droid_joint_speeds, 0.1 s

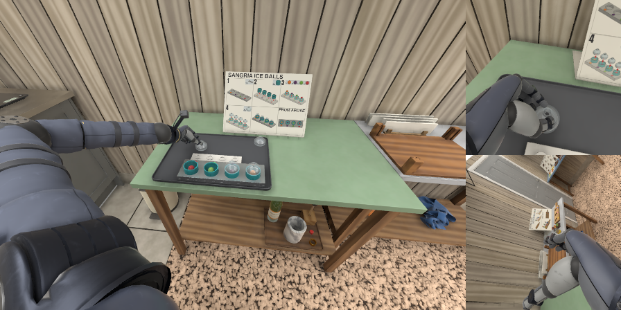R joints 54 73 12 137 60 -95 148, 421 -356 496, 89 45 7, 45 -85 -29, 96, tips 15 -12 123, 21 106 124, 4 106 125, -13 107 122, -28 104 102. L joints -41 96 17 96 41 -22 118, 567 534 48, 53 -38 -76, -59 -81 0, 9, tips 15 -29 125, 15 -63 126, 7 -43 74, -10 -40 66, -21 -39 60. Torso joints 596. Base. Head 34 41. Camera 120 47 516, 63 43 -65, 56 -83 0

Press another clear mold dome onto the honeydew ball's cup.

[-0.01, -0.01, 0.01, -0.01, -0.01, 0.00, -0.01, 0.00, 0.000, 0.000, 0.000, 0.000, 0.000, 0.000, 0.000, 0.000, 0.000, 0.000, 0.000, 0.000, 0.000, 0.000, 0.000, -0.01, 0.01, 0.00, 0.00, -0.01, 0.00, 0.02, 1.00, 0.002, -0.012, 0.001, 0.000, 0.018, 0.001, 0.000, 0.000, 0.000, 0.000, 0.000, 0.000, 0.000, 0.000, 0.000, 0.000, 0.000, 0.000, 0.00, 0.00, 0.00]
